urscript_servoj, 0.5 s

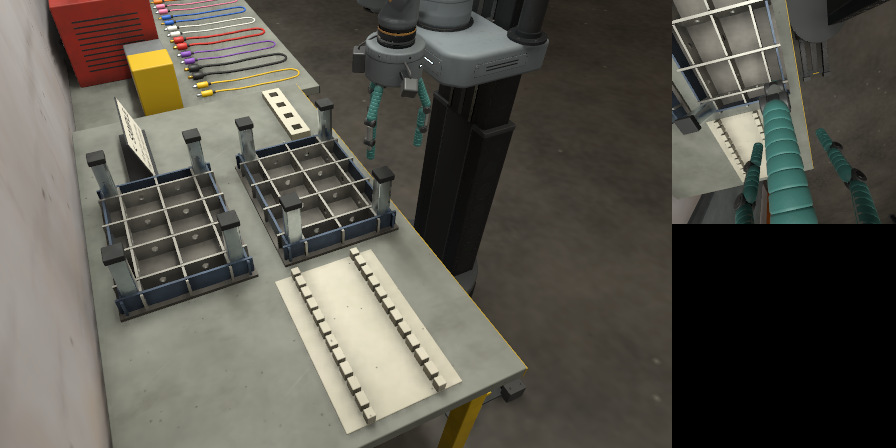R joints 28 -93 38 82 -20 71 106, 379 308 233, 0 0 -100, -87 -49 0, 102. Torso joints 881. Base. Camera 808 994 783, -30 -65 -70, -91 42 0
servoj([0.4899, -1.6201, 0.6585, 1.4305, -0.3454, 1.2435, 1.8435])
rq_move(52)
set_torso([0.881])
set_base([0.000, 0.000, 0.0000])

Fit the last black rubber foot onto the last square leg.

halt
